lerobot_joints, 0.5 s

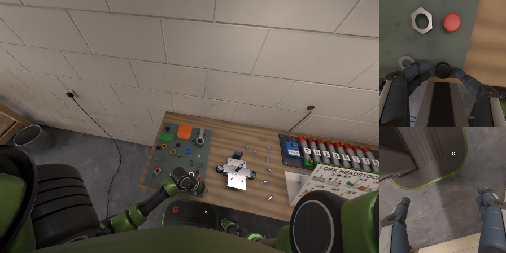R joints 21 -15 32 -3 -51 -1, 31 -206 538, 8 -3 -100, 95 -29 9, 126, tips 0 -75 146, 12 74 147, -12 74 147. L joints -46 -23 113 33 -66 122, 234 -15 854, 0 0 -100, -12 -99 0, 46, tips 0 32 146, 12 -31 147, -12 -31 147. Torso joints 735. Base. Camera 100 6 1727, 53 4 -84, 8 -100 0
{"right_j1.pos": 20.9, "right_j2.pos": -15.2, "right_j3.pos": 31.9, "right_j4.pos": -2.8, "right_j5.pos": -51.5, "right_j6.pos": -1.3, "right_grip.pos": 100, "right_thumb_x.pos": 0.0, "right_thumb_y.pos": -74.9, "right_thumb_z.pos": 145.6, "right_index_x.pos": 11.5, "right_index_y.pos": 73.7, "right_index_z.pos": 146.7, "right_middle_x.pos": -11.5, "right_middle_y.pos": 73.7, "right_middle_z.pos": 146.7, "left_j1.pos": -45.7, "left_j2.pos": -22.7, "left_j3.pos": 112.6, "left_j4.pos": 33.1, "left_j5.pos": -66.2, "left_j6.pos": 121.6, "left_grip.pos": 37, "left_thumb_x.pos": 0.0, "left_thumb_y.pos": 32.2, "left_thumb_z.pos": 145.7, "left_index_x.pos": 11.5, "left_index_y.pos": -31.0, "left_index_z.pos": 146.5, "left_middle_x.pos": -11.5, "left_middle_y.pos": -31.0, "left_middle_z.pos": 146.5, "t1.pos": 734.5, "forward.pos": 0.0, "left.pos": 0.0, "turn_left.pos": 0.0}

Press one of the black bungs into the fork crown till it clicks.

{"right_j1.pos": 20.7, "right_j2.pos": -15.2, "right_j3.pos": 31.8, "right_j4.pos": -2.7, "right_j5.pos": -51.5, "right_j6.pos": -1.2, "right_grip.pos": 100, "right_thumb_x.pos": 0.0, "right_thumb_y.pos": -74.8, "right_thumb_z.pos": 145.6, "right_index_x.pos": 11.5, "right_index_y.pos": 73.6, "right_index_z.pos": 146.8, "right_middle_x.pos": -11.5, "right_middle_y.pos": 73.6, "right_middle_z.pos": 146.8, "left_j1.pos": -45.7, "left_j2.pos": -22.7, "left_j3.pos": 112.6, "left_j4.pos": 33.1, "left_j5.pos": -66.2, "left_j6.pos": 121.6, "left_grip.pos": 24, "left_thumb_x.pos": 0.0, "left_thumb_y.pos": 22.5, "left_thumb_z.pos": 145.8, "left_index_x.pos": 11.5, "left_index_y.pos": -22.9, "left_index_z.pos": 146.5, "left_middle_x.pos": -11.5, "left_middle_y.pos": -22.9, "left_middle_z.pos": 146.5, "t1.pos": 734.5, "forward.pos": 0.0, "left.pos": 0.0, "turn_left.pos": 0.0}
